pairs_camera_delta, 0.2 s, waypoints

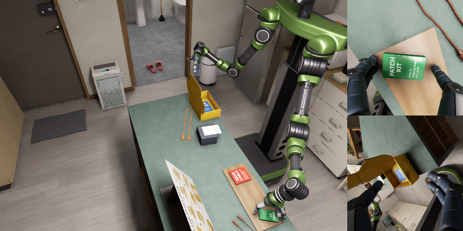R 179 -338 1872, -5 100 -1, 29 2 96, 96, tips 0 -57 146, 12 56 147, -12 56 147. L 479 501 1193, 0 82 58, -98 -11 14, 114, tips 0 66 146, 12 -66 147, -12 -66 147. Base. Camera 2064, -2 -72 -69

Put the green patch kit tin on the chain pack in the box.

R: position x=+0 y=+0 z=+0 grip=+1 thumb thumb_x=+0 thumb_y=+0 thumb_z=+0 index index_x=+0 index_y=+0 index_z=+0 middle middle_x=+0 middle_y=+0 middle_z=+0 | L: position x=+0 y=+3 z=+3 rotation rx=-0.1 ry=+0.0 rz=+0.0 grip=+2 thumb thumb_x=+0 thumb_y=+1 thumb_z=+0 index index_x=+0 index_y=-1 index_z=-1 middle middle_x=+0 middle_y=-1 middle_z=+0 | base forward=+0 left=+0 turn_left=+0.0
